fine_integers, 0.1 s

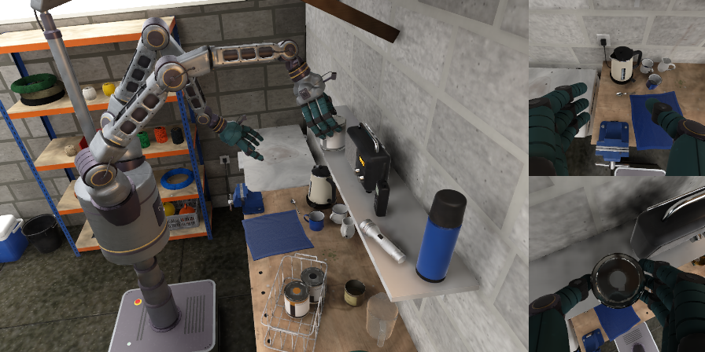R 999 -126 1579, 48 -21 -85, -41 -91 -1, 98, tips 0 -62 232, 37 57 234, 0 64 235, -37 56 234. L 696 253 1278, 72 4 -69, 4 -100 -1, 126, tips 0 78 232, 37 -75 234, 0 -76 234, -37 -76 234. Camera 623 -1464 2273, 5 82 -56, 99 -11 -7
99878,-12618,157890,28601,-6137,8086,9783,0,-6212,23150,3685,5679,23403,0,6401,23462,-3685,5628,23429,69618,25288,127824,-28647,-526,-12188,12563,0,7836,23182,3685,-7537,23445,0,-7557,23443,-3685,-7593,23428

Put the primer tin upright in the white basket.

94652,-13595,158774,28582,-6290,7925,8330,0,-3981,22750,3685,4646,23285,0,4716,23262,-3685,4828,23326,69466,25313,127887,-28640,-524,-12206,12612,0,7950,23158,3685,-7569,23445,0,-7591,23465,-3685,-7616,23429
